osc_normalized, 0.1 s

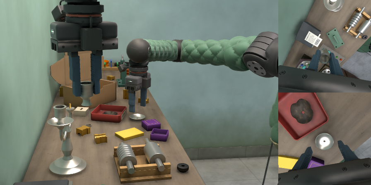R 458 -493 51, 0 0 -100, -86 -50 0, 73. L 838 -44 274, 0 0 -100, -100 4 0, 26. Base. Camera 1060 518 436, -50 -83 -27, -86 51 2

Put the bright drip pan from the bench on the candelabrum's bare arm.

[0.007, 0.001, -0.050, 0.000, 0.000, 0.000, -0.33, 0.000, 0.000, 0.000, 0.000, 0.000, 0.000, 0.60, 0.000, 0.000, 0.000]
